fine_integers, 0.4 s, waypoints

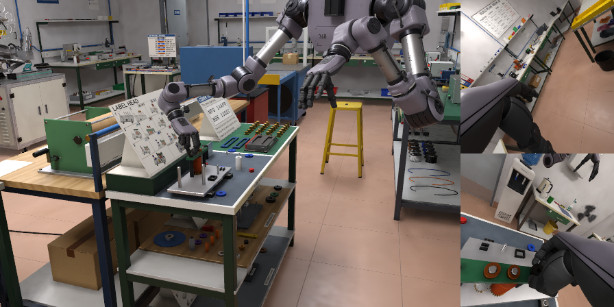R 495 -356 935, -1 3 -100, -10 99 3, 20, tips 16 32 124, 22 65 124, 5 68 125, -11 41 62, -27 38 56. L 438 230 1195, 13 16 -98, -99 11 -12, 96, tips 15 12 123, 26 -105 124, 5 -106 125, -16 -106 122, -40 -102 103. Base. Camera 1345 1001 1424, -58 -76 -30, -79 61 -2
49501,-35590,93476,1509,-31326,-529,1958,1576,3165,12375,2207,6480,12446,500,6767,12463,-1143,4054,6204,-2713,3771,5604,43785,23047,119547,-19704,21731,442,9600,1503,1198,12309,2592,-10543,12444,500,-10619,12530,-1612,-10635,12168,-3972,-10202,10318,0,0,0

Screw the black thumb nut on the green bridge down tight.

49557,-35329,93444,-12851,-28841,-509,417,1775,5582,11472,2107,5289,12125,500,5533,12002,-1146,4105,5774,-2714,3822,5349,43813,23053,119559,-19699,21721,443,9600,1500,1196,12309,2592,-10542,12444,500,-10618,12530,-1612,-10635,12168,-3972,-10202,10318,-1,18,3
